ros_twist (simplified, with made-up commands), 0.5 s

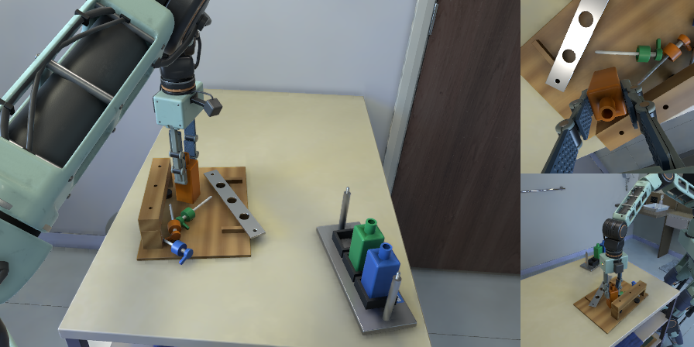R 520 377 88, 0 0 -100, -88 -48 0, 39. Base. Camera 84 -286 623, 58 58 -57, 72 -70 2

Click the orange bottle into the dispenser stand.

twist: {linear: {x: 0.041, y: -0.105, z: 0.097}, angular: {x: 0.00, y: 0.01, z: -0.31}}
gripper: {position: 0.030}
cmd_vel: {linear: {x: 0.000, y: 0.000}, angular: {z: 0.000}}
